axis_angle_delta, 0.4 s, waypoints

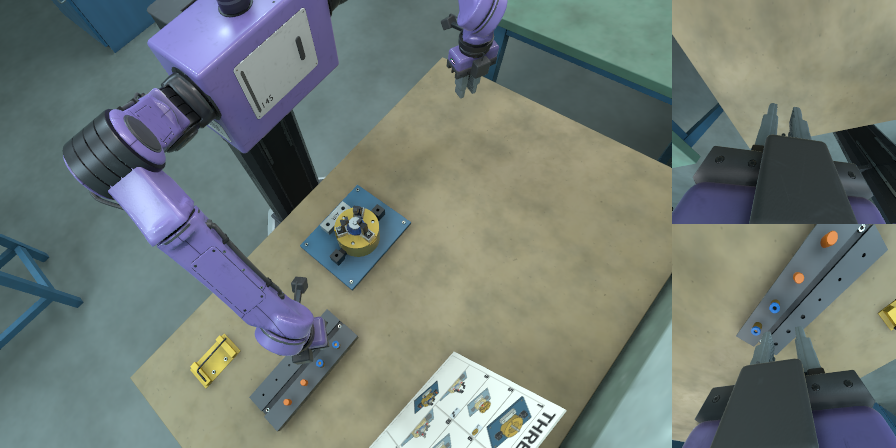R 508 -374 83, -1 0 -100, -64 -77 1, 32. L 401 309 132, 0 0 -100, -46 -89 0, 20. Base. Camera 715 -342 898, -38 22 -90, 74 66 -15

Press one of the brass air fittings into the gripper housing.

right position: 3.3 3.3 -3.1; rotation: 0.01 -0.01 1.00 9.4
left position: 0.0 0.0 0.0; rotation: -0.92 0.38 0.05 0.1
base: 0.0 0.0 0.0
